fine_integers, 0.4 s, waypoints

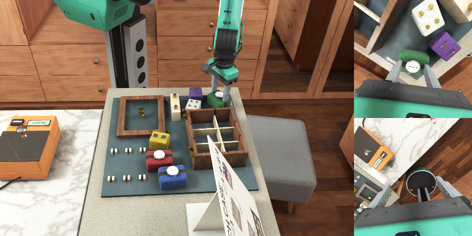R 575 60 347, 0 0 -100, 0 -100 0, 110. L 137 657 67, 0 -1 -100, -42 -91 1, 54. Base. Camera 1043 1043 796, -64 -40 -66, -54 84 1
57506,6009,34704,31398,2,-36,11000,13656,65730,6733,30616,-6725,14,5370,0,0,0

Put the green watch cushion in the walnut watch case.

57482,5972,34723,31412,0,-17,11000,13672,65668,6767,30630,-6732,3,1370,-4,5,-3
